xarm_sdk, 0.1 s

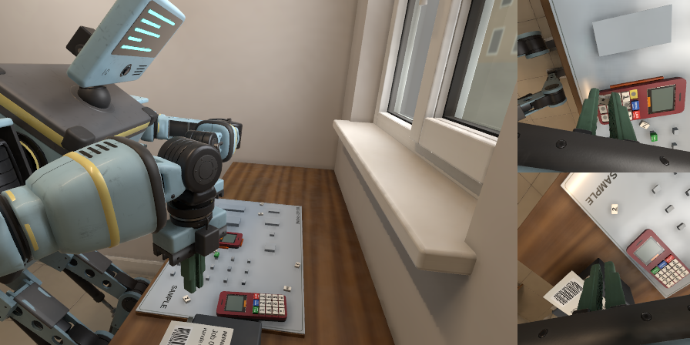R 477 -289 114, 0 0 -100, 52 86 0, 6. L 401 25 57, 0 0 -100, 90 -43 -1, 14. Base. Camera 613 -682 460, -8 94 -34, 99 10 4
right.set_servo_cartesian([477.3, -288.8, 114.0, -179.8, -0.1, 148.9])
right.set_gripper_position(43)
left.set_servo_cartesian([400.8, 25.4, 57.0, -179.7, -0.1, 64.5])
left.set_gripper_position(111)
base.move(0.0, 0.0, 0.0)

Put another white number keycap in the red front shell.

right.set_servo_cartesian([477.5, -288.6, 114.2, -179.9, -0.1, 148.9])
right.set_gripper_position(60)
left.set_servo_cartesian([399.8, 19.3, 59.1, -180.0, 0.2, 38.4])
left.set_gripper_position(76)
base.move(0.0, -0.2, 0.0)
